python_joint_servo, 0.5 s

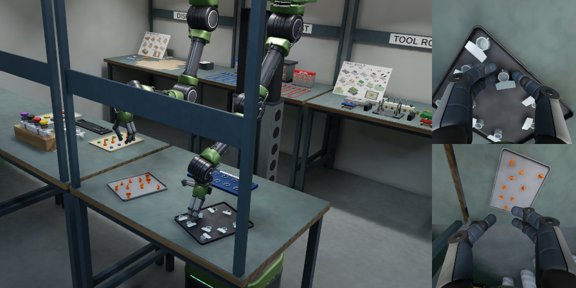R joints -4 16 94 -41 -104 -105, 563 -260 1049, 0 0 -100, -10 100 0, 26, tips 0 -22 145, 12 21 147, -12 21 147. L joints -1 32 35 18 -98 12, 570 159 843, 13 -13 -98, -95 -30 -8, 26, tips 0 22 146, 12 -21 147, -12 -21 147. Torso joints 800. Base. Camera 1707 1076 1727, -75 -55 -37, -60 80 4
right.servo_j([-0.065, 0.280, 1.640, -0.723, -1.816, -1.825])
right.gripper.move(0.026)
right.move_thumb(0.000, -0.022, 0.145)
right.move_index(0.012, 0.021, 0.147)
right.move_middle(-0.012, 0.021, 0.147)
left.servo_j([-0.022, 0.550, 0.609, 0.308, -1.712, 0.216])
left.gripper.move(0.026)
left.move_thumb(0.000, 0.022, 0.146)
left.move_index(0.012, -0.021, 0.147)
left.move_middle(-0.012, -0.021, 0.147)
torso.move(0.800)
base.move(0.000, 0.000, 0.000)

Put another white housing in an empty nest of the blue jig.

right.servo_j([-0.065, 0.281, 1.638, -0.723, -1.816, -1.825])
left.servo_j([-0.022, 0.538, 0.644, 0.309, -1.732, 0.224])
left.gripper.move(0.016)
left.move_thumb(0.000, 0.017, 0.145)
left.move_index(0.012, -0.017, 0.147)
left.move_middle(-0.012, -0.015, 0.147)
